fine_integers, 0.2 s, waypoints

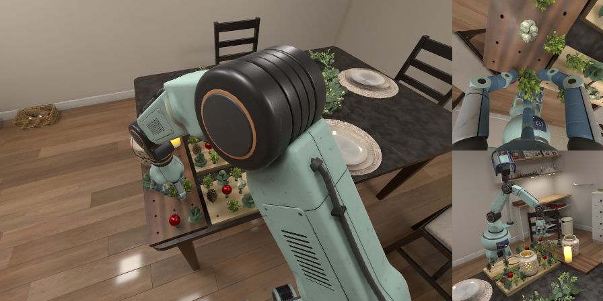R 431 235 156, -6 -4 -100, -10 -99 4, 40, tips 0 -27 146, 25 14 146, -25 15 146. Base. Head -18 48. Camera 49 186 736, 63 -21 -74, -31 -95 0
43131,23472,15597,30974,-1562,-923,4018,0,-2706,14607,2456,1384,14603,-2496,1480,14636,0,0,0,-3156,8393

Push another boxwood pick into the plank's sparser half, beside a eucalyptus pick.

42456,18790,17637,30922,-1791,-1027,2519,0,-1467,14100,840,458,13881,-793,515,13902,0,-1,0,-3160,8392
